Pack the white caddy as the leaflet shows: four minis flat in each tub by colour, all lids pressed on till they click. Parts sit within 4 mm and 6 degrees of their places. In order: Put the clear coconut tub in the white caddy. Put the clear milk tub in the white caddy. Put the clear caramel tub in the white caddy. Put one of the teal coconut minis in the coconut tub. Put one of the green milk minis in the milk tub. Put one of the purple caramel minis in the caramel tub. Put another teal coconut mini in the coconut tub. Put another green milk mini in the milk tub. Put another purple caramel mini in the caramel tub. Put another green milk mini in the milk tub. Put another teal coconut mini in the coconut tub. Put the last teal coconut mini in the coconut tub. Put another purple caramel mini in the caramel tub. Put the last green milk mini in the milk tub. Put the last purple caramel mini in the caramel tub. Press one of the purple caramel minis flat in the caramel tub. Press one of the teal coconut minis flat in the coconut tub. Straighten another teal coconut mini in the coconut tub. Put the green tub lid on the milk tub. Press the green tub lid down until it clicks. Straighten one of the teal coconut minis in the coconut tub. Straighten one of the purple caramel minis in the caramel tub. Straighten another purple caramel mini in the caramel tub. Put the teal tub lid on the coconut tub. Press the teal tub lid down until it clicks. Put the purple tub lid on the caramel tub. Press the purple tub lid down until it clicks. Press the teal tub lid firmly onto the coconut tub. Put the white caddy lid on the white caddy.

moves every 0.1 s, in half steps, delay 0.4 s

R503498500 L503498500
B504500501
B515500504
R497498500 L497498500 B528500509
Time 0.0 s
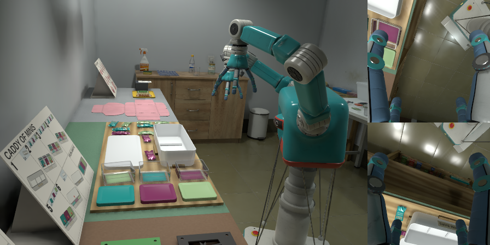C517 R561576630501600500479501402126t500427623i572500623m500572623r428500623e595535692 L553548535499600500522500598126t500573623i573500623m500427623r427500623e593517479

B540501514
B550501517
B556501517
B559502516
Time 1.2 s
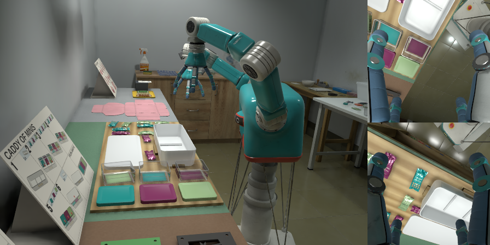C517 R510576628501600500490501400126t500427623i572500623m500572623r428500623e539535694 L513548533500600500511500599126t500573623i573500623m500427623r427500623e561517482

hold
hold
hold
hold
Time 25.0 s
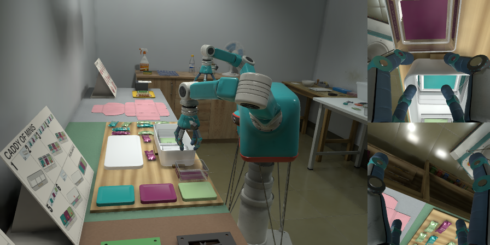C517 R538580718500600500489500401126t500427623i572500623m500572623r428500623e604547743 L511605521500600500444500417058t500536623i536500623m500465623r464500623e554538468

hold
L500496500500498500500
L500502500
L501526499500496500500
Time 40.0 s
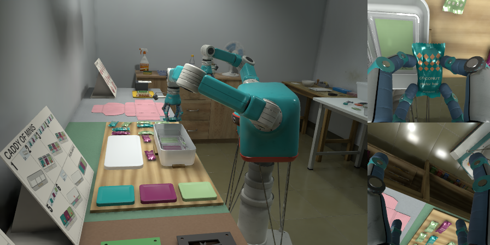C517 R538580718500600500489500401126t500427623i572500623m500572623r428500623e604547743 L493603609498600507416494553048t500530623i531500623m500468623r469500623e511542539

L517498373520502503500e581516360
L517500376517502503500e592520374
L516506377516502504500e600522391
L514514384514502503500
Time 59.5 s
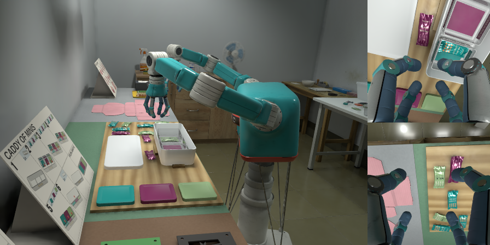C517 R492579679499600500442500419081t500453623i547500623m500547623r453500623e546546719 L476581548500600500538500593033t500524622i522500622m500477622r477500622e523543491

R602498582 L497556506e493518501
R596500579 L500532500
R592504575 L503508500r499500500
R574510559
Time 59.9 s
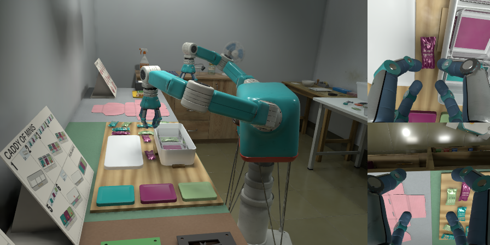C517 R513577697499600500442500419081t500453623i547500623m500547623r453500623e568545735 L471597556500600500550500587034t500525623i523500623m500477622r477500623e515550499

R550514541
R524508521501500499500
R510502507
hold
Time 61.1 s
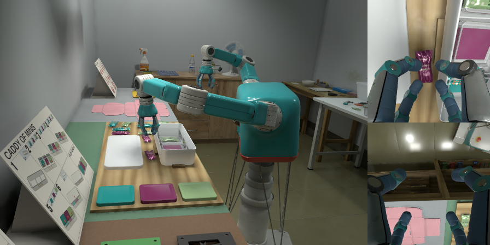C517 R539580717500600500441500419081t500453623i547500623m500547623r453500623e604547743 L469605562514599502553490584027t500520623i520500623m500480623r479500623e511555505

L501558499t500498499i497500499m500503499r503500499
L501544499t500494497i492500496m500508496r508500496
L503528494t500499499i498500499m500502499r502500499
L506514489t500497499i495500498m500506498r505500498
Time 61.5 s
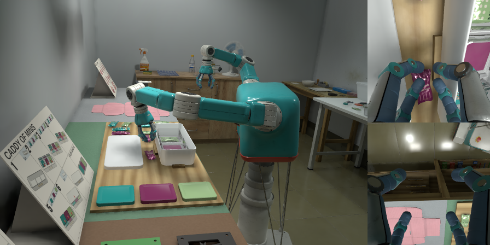C517 R538580717500600500441500419081t500453623i547500623m500547623r453500623e604547743 L468616567525597504555482582020t500516623i517500623m500483623r483500623e507563514

L506502480t500496498i493500497m500507497r507500497
L508496466t500495498
L511496455m500506497
L511496446t500505503i507500504m500493504r493500504
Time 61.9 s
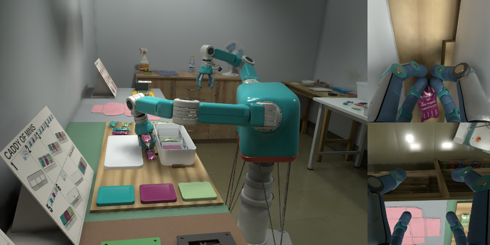C517 R538580717500600500441500419081t500453623i547500623m500547623r453500623e604547743 L469625566525597504555482582011t500513621i512500621m500488621r488500621e507568513

L510496445i507500504
L511496443
L513496442
L513496442
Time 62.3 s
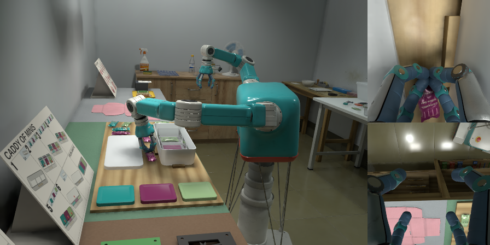C517 R538580717500600500441500419081t500453623i547500623m500547623r453500623e604547743 L470625558525597504555482582003t500509620i508500619m500493619r492500619e509568506

L513498445
L514498443e523492463
L513496442e524490465
L511496443e525490466
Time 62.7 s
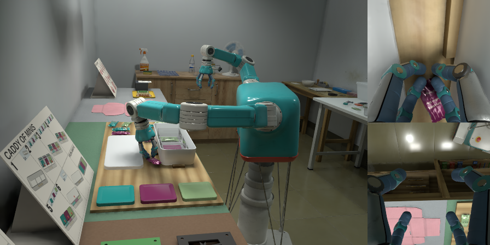C517 R538580717500600500441500419081t500453623i547500623m500547623r453500623e604547743 L472625545525597505555482582015t500514623i514500623m500486623r486500623e513567496

L514498443
L513498448
L511498452
L507498470r498500501
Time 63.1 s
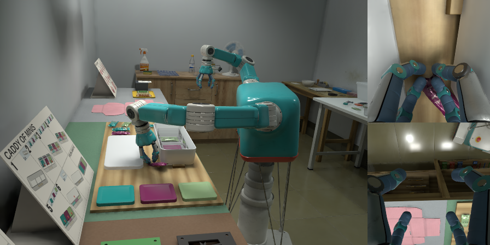C517 R538580717500600500441500419081t500453623i547500623m500547623r453500623e604547743 L474625533525597504555482582015t500515623i514500623m500486623r486500623e518565488

hold
hold
hold
L500482503t500506500i506500500m500494500r492500500
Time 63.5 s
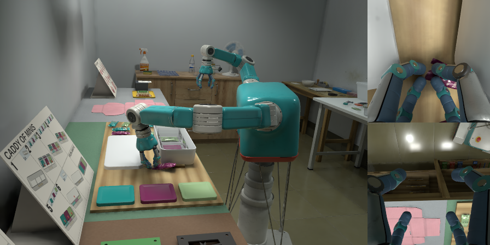C517 R538580717500600500442500419081t500453623i547500623m500547623r453500623e604547743 L476625522525597505555482582015t500515623i514500623m500486623r486500623e524564481

L500468506t500514500i515500500m500485500r482500500
L500460506t500522500i522500500m500478500r477500500
L501456501t500526500i527500500m500473500r474500500
L501446499t500521500i522500500m500478500r479500500
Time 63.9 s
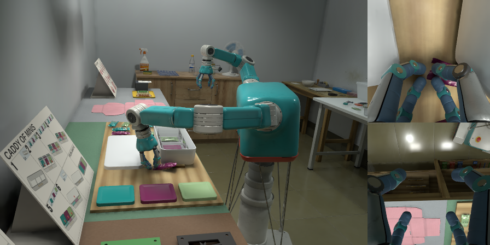C517 R538580717500600500441500419081t500453623i547500623m500547623r453500623e604547743 L476625522525597504555482582016t500515623i515500623m500486623r486500623e524564480

L503442497r487500500
L506448489499498504500t500509500
L511458477496496510500t500510500
L514474469494494517500t500510500m500498500
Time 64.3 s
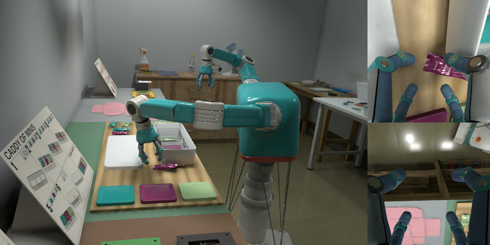C517 R538580717500600500441500419081t500453623i547500623m500547623r453500623e604547743 L476616522525597504555482582061t500538623i537500623m500463624r462500623e524561481

L511494463493490524500t500502500i501500500
L510508465493488527500t500499500
L510516467494490525500t500497500
L508528469497494517500
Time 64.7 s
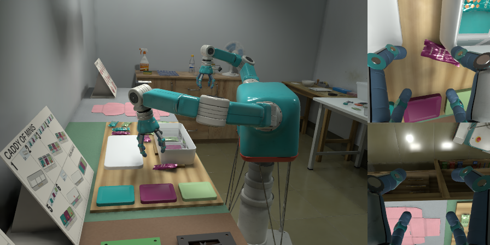C517 R539580717500600500441500419081t500453623i547500623m500547623r453500623e604547743 L477606519519598503554487583082t500548623i547500623m500453623r453500623e527557479

L507542473
L506542483
L503532492
L503516497
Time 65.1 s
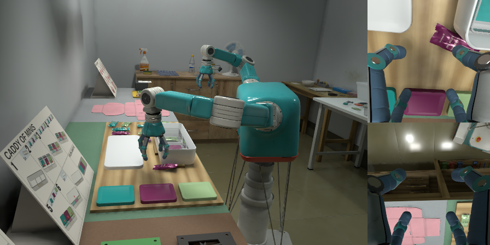C517 R539580717500600500441500419081t500453623i547500623m500547623r453500623e604547743 L478609511501600500548500588083t500548623i547500623m500452623r453500623e537555471

hold
hold
hold
L500468500
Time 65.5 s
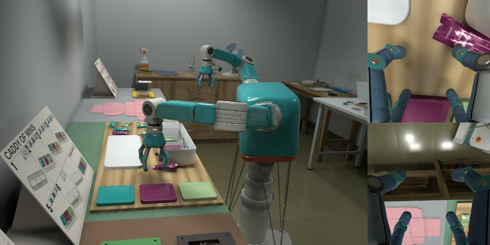C517 R538580717500600500441500419081t500453623i547500623m500547623r453500623e604547743 L479618508500600500548501588082t500548623i547500623m500452623r453500623e540558468

L501438501500498500500
L506434508500488500500e503474506
L511446514500474500500
L516466518500450500500
L516484518500426500500
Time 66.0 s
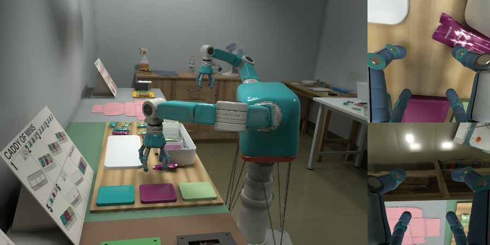C517 R538580717500600500441500419081t500453623i547500623m500547623r453500623e604547743 L479616508500600500548500588082t500548623i547500623m500452623r453500623e540557468

L514494520500416500500
L517496523500416500500
L520498525500418500500
L520498523500426500500
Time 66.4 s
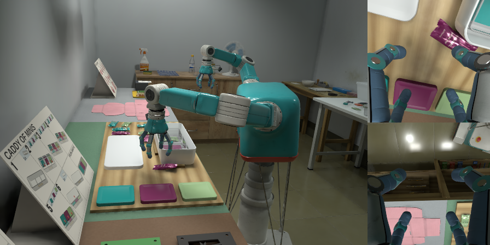C517 R538580717500600500441500419081t500453623i547500623m500547623r453500623e604547743 L481605511500600500528500596082t500548623i547500623m500452623r453500623e541553469

L513498516500454500500
L506498506500484500500
hold
hold
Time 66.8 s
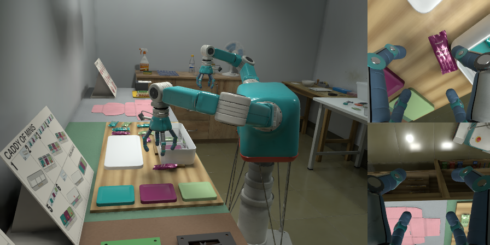C517 R538580717500600500441500419081t500453623i547500623m500547623r453500623e604547743 L485604515500600500466500594082t500548623i547500623m500452623r453500623e541552469

L496498504500498497500t500495500i495500500m500505500r505500500
L489498511501494493500
L484496516503492489500t500495500i495500500e475494520
L484496516503490489500t500495500i495500500m500505500r505500500e472496523
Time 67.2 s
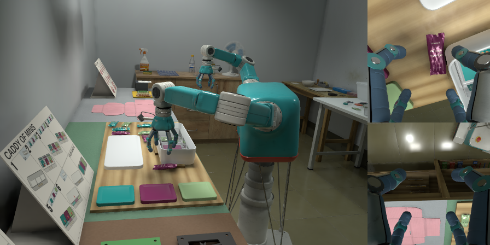C517 R538580717500600500441500419081t500453623i547500623m500547623r453500623e604547743 L486604517500600500447500585082t500548623i547500623m500452623r453500623e541552469

L486496517501488487500t500495500i495500500m500505500r505500500
L487498516503488486500t500495500i495500500m500505500r505500500
L486496514503488486500t500495500i495500500m500505500r505500500
L487498513501488484500t500495500i495500500m500505500r505500500
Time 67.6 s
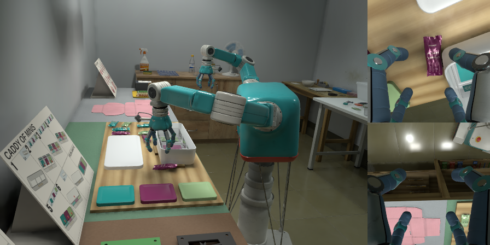C517 R538580717500600500441500419081t500453623i547500623m500547623r453500623e604547743 L484604520505600501444502583073t500543623i543500623m500456623r457500623e537552472

L487498513501488484500t500495500i495500500m500506500r506500500
L490498513500488486500t500495500i495500500m500506500r506500500
L490496513500488486500t500495500i495500500m500506500r506500500
L489496514500488486500t500495500i495500500m500506500r506500500
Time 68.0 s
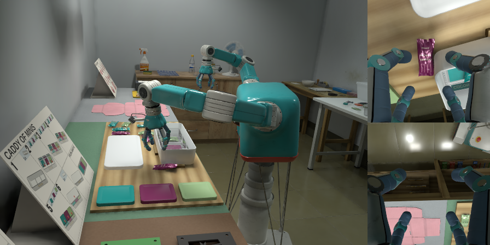C517 R538580717500600500441500419081t500453623i547500623m500547623r453500623e604547743 L481604523516599503437507578063t500538623i538500623m500461624r462500624e531553477

L487498513500490486500t500495500i495500500m500506500r506500500
L487498513500490486500t500495500i495500500m500506500r506500500
L487498513499488484500t500495500i495500500m500506500r506500500
L486496514499488484500t500495500i495500500m500506500r506500500
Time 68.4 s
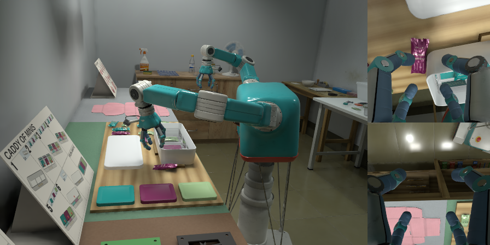C517 R538580717500600500441500419081t500453623i547500623m500547623r453500623e604547743 L479604526527596506432515572050t500532623i533500623m500468624r468500624e525554482

L486496517499490484500t500495500i495500500m500506500r506500500
L486496517499492487500t500495500i495500500m500506500r506500500
L489498514499494490500t500495500i495500500m500506500r506500500
L493502510499494493500t500495500i495500500m500506499r506500499
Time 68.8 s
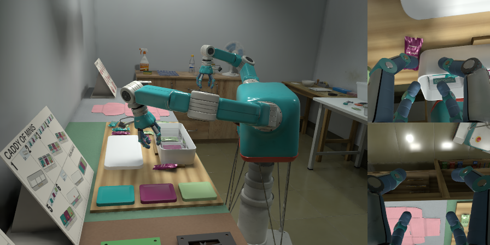C517 R538580717500600500441500419081t500453623i547500623m500547623r453500623e604547743 L476604529537592508428523565038t500526623i527500623m500474624r475500624e519556489

L503524506t500495500i495500500m500506499r506500499
L511546503t500495500i495500500m500506500r506500500
L516560501t500495500i495500500m500505500r505500500
L514564503t500495500i495500500m500505500r505500500
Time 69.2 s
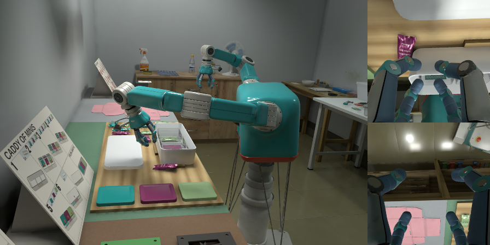C517 R538580717500600500441500419081t500453623i547500623m500547623r453500623e604547743 L473603533546588510427531560025t500520623i522500623m500481624r481500624e514558497

L513556501t500495500i494500500m500505500r505500500
L511544500t500496500i494500500r503500500
L510530496501498501500t500499500m500501500
L510518490504496501500t500496498i494500497m500507497r507500497
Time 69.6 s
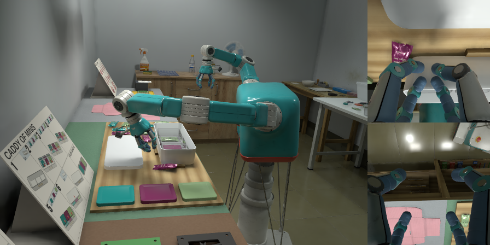C517 R538580717500600500441500419081t500453623i547500623m500547623r453500623e604547743 L474613534547588510426533559013t500514623i517500623m500487624r487500624e514562496

L508506480506490503500t500499500i497500500m500501500r501500500
L508500475507486504500
L510496473506484503500
L511496475503480503500
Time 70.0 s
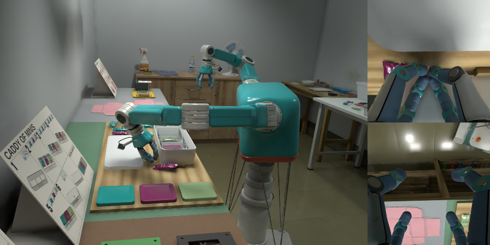C517 R538580717500600500441500419081t500453623i547500623m500547623r453500623e604547743 L476624534547588511426533559004t500509623i511500624m500491624r491500624e515567493

L511498475493466504500i499500499
Re501500501 L513498476484452507500e537476460
L516498476484446507500e541476459
L520496477489444506500e544480459
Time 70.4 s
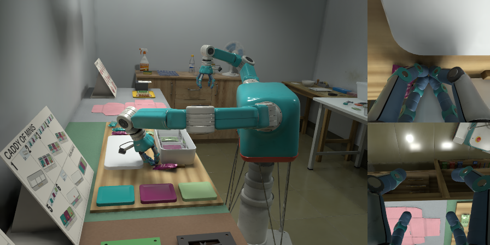C517 R538580717500600500441500419081t500453623i547500623m500547623r453500623e604547743 L478625529544588519420529553004t500509624i509500624m500491624r491500624e519567487

L521498479493440504500e551482458
L524498482494436503500e555480459
L525498483494440503500
L528496483496444504500m500501499
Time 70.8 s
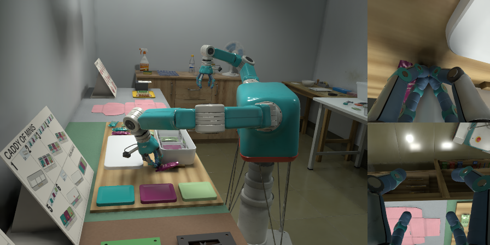C517 R538580717500600500441500419081t500453623i547500623m500547623r453500623e604547743 L480625524533591524406528522004t500509624i508500623m500491624r491500624e526563478

L530496482493450510500
L531496480486460514500
L530498479483482511500
L525498477480500506500
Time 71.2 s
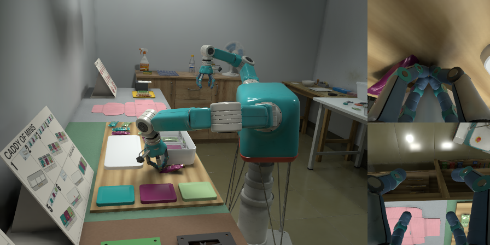C517 R538580717500600500442500419081t500453623i547500623m500547623r453500623e604547743 L484625520517593531406525476004t500509624i508500623m500491624r491500624e538559469

L523500475475510503500
L524500473472514500500
L525502475473514499500
L524504476476512499500m500498501
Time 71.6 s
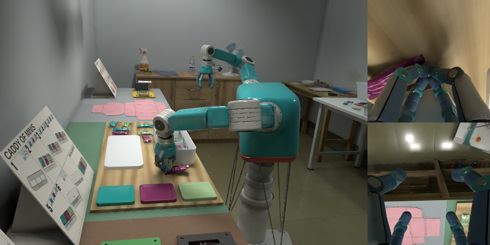C517 R539580717500600500441500419081t500453623i547500623m500547623r453500623e604547743 L490625515500597526415514449004t500509624i508500623m500491623r491500624e549555463

L518504484r501500499
L513506493494502497500
hold
Lr502500499
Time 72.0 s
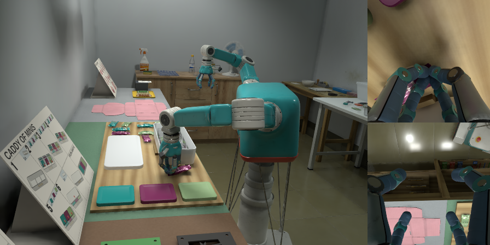C517 R538580717500600500441500419081t500453623i547500623m500547623r453500623e604547743 L494625509499600506411502455002t500509624i508500623m500494622r491500624e551554463

Lm500498501r502500499
L504502499t500504500i503500500m500493502r498500500
L503494500t500512500i512500500m500483502r487500500
L504480501t500519500i520500500m500471500r476500499
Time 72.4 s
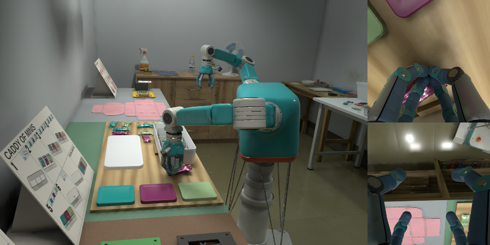C517 R538580717500600500441500419081t500453623i547500623m500547623r453500623e604547743 L496624507499600500410499457002t500509624i509500623m500493622r491500623e552554463

L501460501t500525500i526500500m500469499r471500499
L500450500t500526500i529500500m500471499r471500500
L500452500t500528500i530500500m500474500r472500501
L501458501t500524499i526500499m500479500r476500500
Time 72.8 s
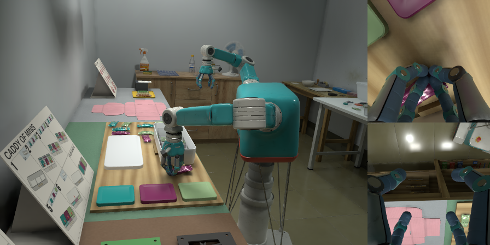C517 R538580717500600500441500419081t500453623i547500623m500547623r453500623e604547743 L497624507500600500410500457010t500512624i512500623m500488623r489500623e552554463

L503456503i517500499r484500500
L506452503
L507460504500502500500
L507474504501508499500
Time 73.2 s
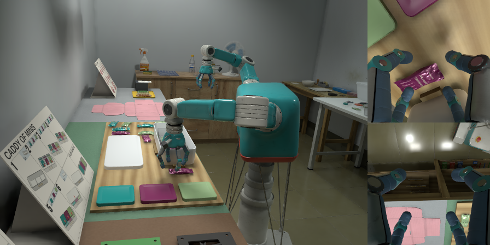C517 R539580717500600500441500419081t500453623i547500623m500547623r453500623e604547743 L497615507500600500410500457074t500543624i542500624m500455623r457500623e553552462

L504486504501526499500
L503492503500544500500
L503496503500552500500
L503498500500556500500e503494500
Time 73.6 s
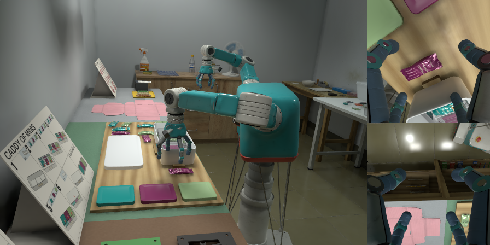C517 R539580717500600500441500419081t500453623i547500623m500547623r453500623e604547743 L498606508500600500409500458103t500558623i558500623m500442623r442500623e555550462

L503498500501554501500
L503496503501554501500
L504498501500554500500
L503498500500554500500
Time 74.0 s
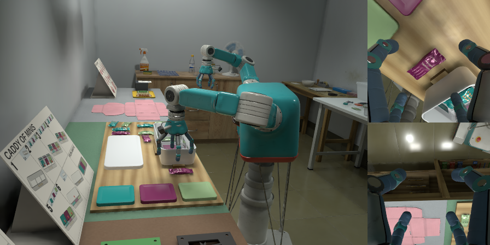C517 R538580717500600500441500419081t500453623i547500623m500547623r453500623e604547743 L498605509500600500401500486103t500558623i558500623m500442623r441500623e555550462

L501498501500554500500
L501500501500552500500
L504502501500546500500
L506504503500536500500
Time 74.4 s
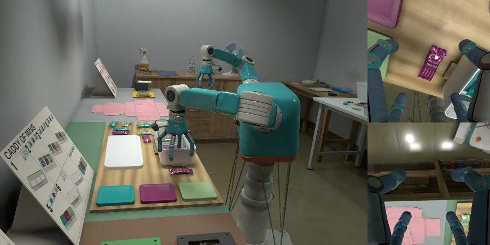C517 R538580717500600500441500419081t500453623i547500623m500547623r453500623e604547743 L499605509500600500404500527103t500558623i558500623m500442623r441500623e555549462

L507514504500520500500
L507528504
L506542503
L506546503
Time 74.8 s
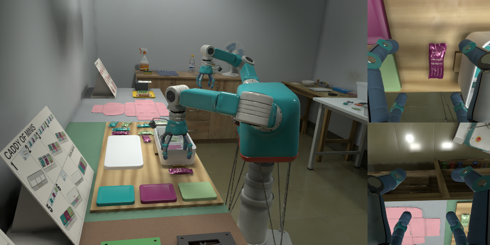C517 R538580717500600500441500419081t500453623i547500623m500547623r453500623e604547743 L499605509500600500421500561103t500558623i558500623m500442623r441500623e555550462

L503540503
L501530501
L501514499
L501502499
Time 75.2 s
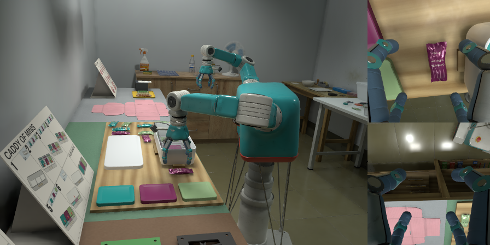C517 R538580717500600500441500419081t500453623i547500623m500547623r453500623e604547743 L500611510500600500427500568103t500558623i558500623m500442623r441500623e555551462

hold
hold
L517506508500486500500t500496500i498500500m500502500r502500500
L533518516499472501500t500492501i492500501m500508501r508500501
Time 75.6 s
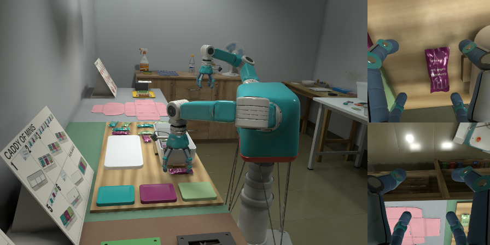C517 R538580717500600500441500419081t500453623i547500623m500547623r453500623e604547743 L500619510500600500427500568103t500558623i558500623m500442623r441500623e554553462

L525526511499480501500t500496500i496500500m500503500r503500500
L508530503i496500500m500503500r503500500
L501526499t500496500i492500500m500507500r507500500
L501518499t500503500i499500500m500501500r501500500
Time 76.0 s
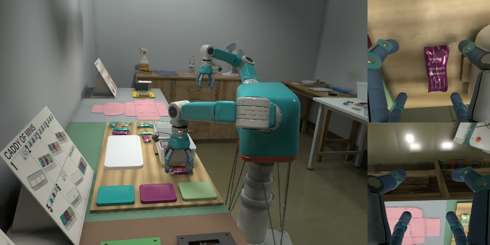C517 R538580717500600500441500419081t500453623i547500623m500547623r453500623e604547743 L503620511500600500422500563101t500557623i558500623m500442623r442500623e554553462

L501508501t500498500i494500500m500507500r507500500
Lt500502500i504500500m500497500r497500500
Lm500496500r496500500
Li505500500
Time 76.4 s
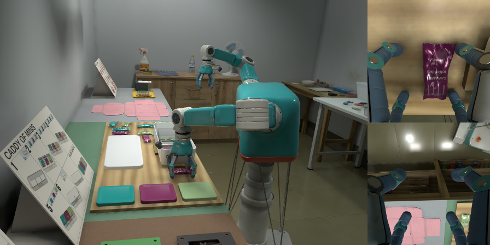C517 R538580717500600500441500419081t500453623i547500623m500547623r453500623e604547743 L505626512500600500418500558089t500552623i550500623m500449623r448500623e554554461

Lt500495500i497500500m500503500r503500500
L500494500t500487500i489500500m500511500r512500500
L500488500t500487500
L500488500i488500500m500511500r512500500
L503492500t500490500i488500500m500512500r512500500
Lt500488500i488500500m500512500r512500500
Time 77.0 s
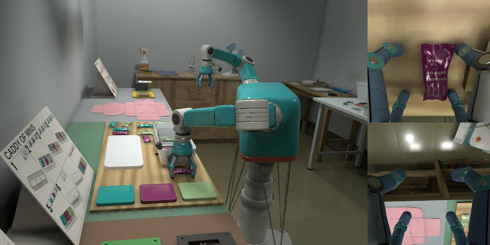C517 R539580717500600500441500419081t500453623i547500623m500547623r453500623e604547743 L505626512500600500419500558089t500551623i551500623m500449623r450500623e554554462

Lt500488500i489500500m500512500r511500500
Lt500496499i495500499m500506499r505500499
Lt500496498i491500497m500509497r508500497
Lr508500497
